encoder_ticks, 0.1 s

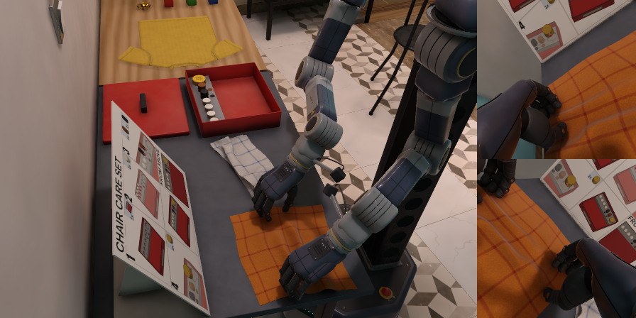R joints -36 27 -39 73 -15 -74 59, 374 187 795, 1 -1 -100, 95 31 1, 36, tips 15 21 124, 21 72 125, 4 72 125, -13 73 122, -27 75 109. L joints 12 -10 28 105 26 -61 -33, 375 379 795, 6 1 -100, -98 -18 -6, 26, tips 16 -31 123, 21 -73 126, 4 -71 126, -13 -72 122, -28 -74 109. Torso joints 615. Base. Camera 630 851 1633, -16 -71 -69, -98 20 3
1639,2357,1602,2874,1879,1211,2715,36,15,21,124,21,72,125,4,72,125,-13,73,122,-27,75,109,2188,1939,2362,3237,2341,1356,1671,26,16,-31,123,21,-73,126,4,-71,126,-13,-72,122,-28,-74,109,615,0,0,2048

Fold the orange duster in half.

1638,2356,1601,2871,1877,1213,2717,36,15,20,125,21,73,125,4,72,125,-13,73,122,-27,75,109,2189,1933,2363,3227,2343,1360,1665,53,14,-3,125,21,-72,126,4,-73,127,-13,-72,122,-28,-74,109,615,0,0,2048
